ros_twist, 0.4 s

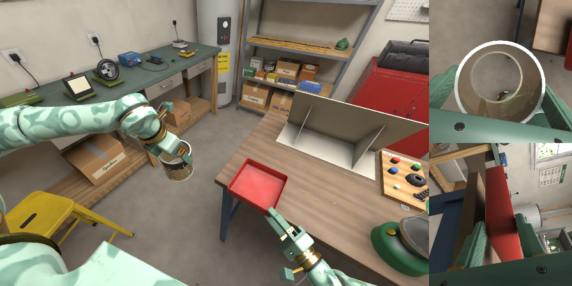R 386 -57 915, 61 79 -2, 0 2 100, 39. L 409 281 1052, 36 -8 -93, -23 -97 0, 103. Base. Head 21 45. Camera 118 30 1453, 66 26 -70, 37 -93 0

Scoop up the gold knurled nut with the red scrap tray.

right_twist: {linear: {x: -0.009, y: -0.014, z: 0.004}, angular: {x: 0.00, y: 0.00, z: 0.00}}
right_gripper: {position: 0.026}
left_twist: {linear: {x: -0.002, y: 0.003, z: -0.015}, angular: {x: 0.00, y: 0.00, z: -0.11}}
left_gripper: {position: 0.094}
cmd_vel: {linear: {x: 0.000, y: 0.000}, angular: {z: 0.000}}
head: {pan: 0.00, tilt: 0.00}
